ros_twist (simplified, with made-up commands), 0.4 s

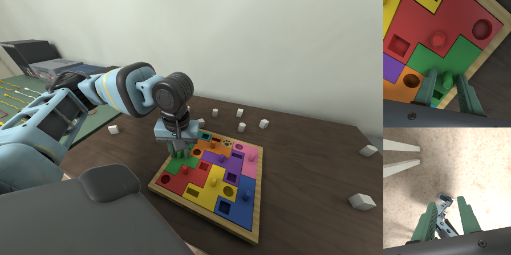R 169 -505 110, 1 1 -100, -79 -62 -1, 33. L 393 249 44, 0 0 -100, -59 81 0, 33. Base. Head 40 40. Camera 221 55 373, 58 49 -65, 64 -77 0

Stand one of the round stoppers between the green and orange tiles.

right_twist: {linear: {x: 0.000, y: 0.000, z: 0.000}, angular: {x: 0.00, y: 0.00, z: 0.00}}
right_gripper: {position: 0.033}
left_twist: {linear: {x: 0.106, y: 0.083, z: 0.068}, angular: {x: 0.00, y: 0.00, z: -0.36}}
left_gripper: {position: 0.033}
cmd_vel: {linear: {x: 0.000, y: 0.000}, angular: {z: 0.000}}
head: {pan: 0.00, tilt: 0.00}
